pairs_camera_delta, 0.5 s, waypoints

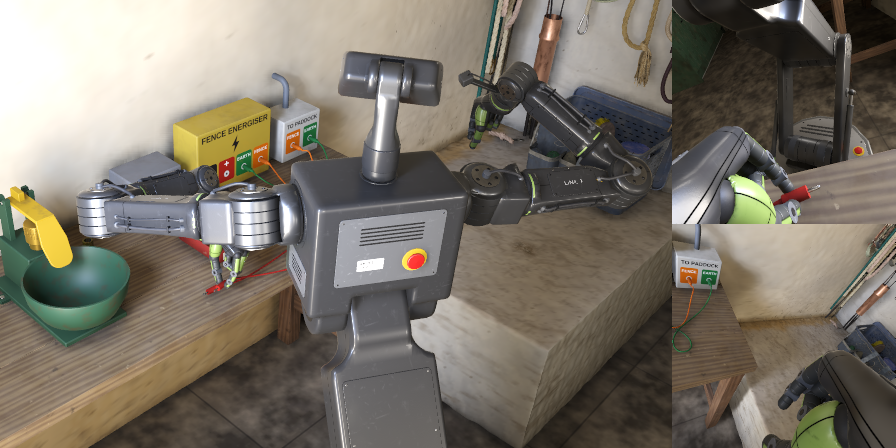R 311 -194 1913, -25 81 53, 0 -55 84, 15, tips 15 26 124, 15 69 125, 6 43 74, -10 40 66, -21 39 60. L -248 125 1856, -19 92 35, -88 -32 35, 0, tips 15 -36 124, 16 -57 125, 7 -45 63, -10 -43 56, -22 -42 51. Base. Camera 1181, 8 -83 -55

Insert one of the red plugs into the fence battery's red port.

R: position x=+0 y=+0 z=+0 rotation rx=+0.0 ry=+0.1 rz=-0.1 grip=-1 thumb thumb_x=+0 thumb_y=+0 thumb_z=+0 index index_x=+0 index_y=+0 index_z=+0 middle middle_x=+0 middle_y=+0 middle_z=+0 ring ring_x=+0 ring_y=+0 ring_z=+0 little little_x=+1 little_y=+0 little_z=+0 | L: position x=-15 y=-26 z=+9 rotation rx=+2.9 ry=-26.3 rz=-15.8 grip=+1 thumb thumb_x=+4 thumb_y=-21 thumb_z=-8 index index_x=+3 index_y=+20 index_z=-9 middle middle_x=+0 middle_y=+0 middle_z=+0 ring ring_x=+0 ring_y=+0 ring_z=+0 little little_x=+1 little_y=+0 little_z=+0 | base forward=+0 left=+0 turn_left=+0.0
